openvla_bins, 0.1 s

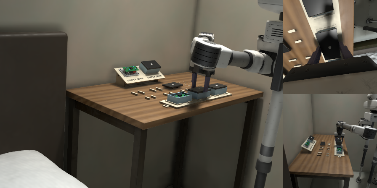R 270 -29 1779, -9 96 27, 70 25 -67, 58. Base. Camera 480, 9 -96 -27

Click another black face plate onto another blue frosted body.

128 128 128 128 128 128 162 128 128 128
